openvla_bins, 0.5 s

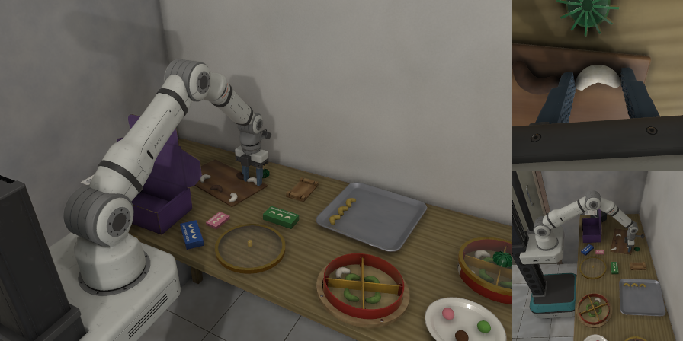R -11 33 1550, 4 86 51, 82 26 -50, 46. Base. Camera 835, -4 -86 -51

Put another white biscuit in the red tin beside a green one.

128 114 118 129 128 127 105 128 128 128
